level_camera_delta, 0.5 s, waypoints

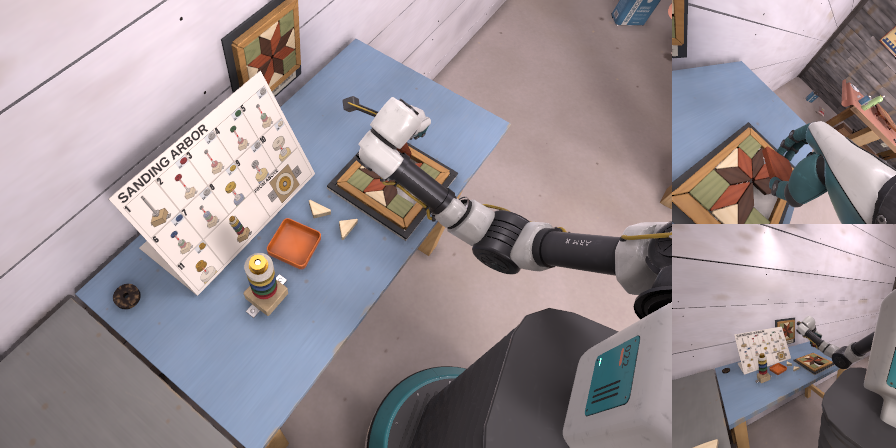R 164 878 695, 0 100 4, 45 -4 89, 32, tips 15 23 124, 23 70 125, 6 70 125, -10 41 59, -21 40 54. Base. Camera 1051, 2 88 48, 100 -3 0

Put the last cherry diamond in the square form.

R536603477497519501485t500504499i500497500m500498499r501499501l501500500 B500500500
